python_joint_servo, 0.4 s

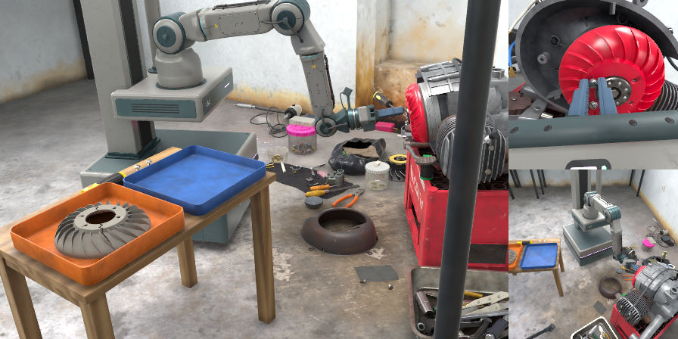R joints 6 76 8 95 -13 -89 -34, 749 27 406, 98 12 16, 3 -88 47, 12. Torso joints 104. Base. Camera 746 -1589 952, -25 87 -42, 97 25 -6
arm.servo_j([0.112, 1.332, 0.135, 1.658, -0.222, -1.558, -0.595])
arm.gripper.move(0.012)
torso.move(0.104)
base.move(0.000, 0.000, 0.000)

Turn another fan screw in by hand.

arm.servo_j([0.344, 1.398, 0.417, 1.649, -0.438, -1.481, 0.161])
arm.gripper.move(0.008)
torso.move(0.101)
